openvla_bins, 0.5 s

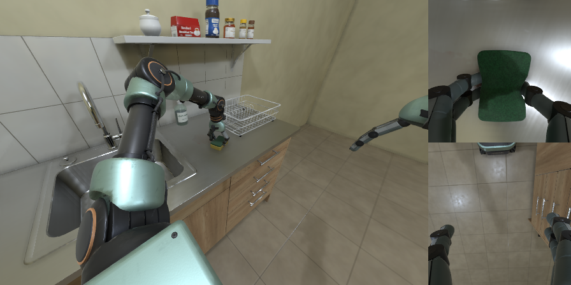R 436 38 342, 0 83 56, -62 -44 65, 126, tips 0 -75 146, 12 74 147, -12 74 147. L 26 -6 799, 10 73 68, 82 33 -47, 45, tips 0 34 145, 12 -28 146, -12 -28 147. Camera 472, 0 -83 -57

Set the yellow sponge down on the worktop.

128 128 128 128 128 128 255 128 128 128 128 128 128 128 128 128 141 137 114 128 132 129 61 128 128 128 128 128 128 128 128 128
